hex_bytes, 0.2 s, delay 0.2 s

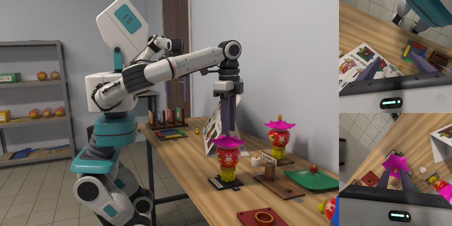R 190 244 819, 0 100 0, 60 0 80, 36. L 30 200 1257, 0 100 0, -73 0 69, 110. Base. Camera 443, -1 22 98, 100 4 0

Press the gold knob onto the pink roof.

7FD74B6E5800800800B85800800800800800800241800800800
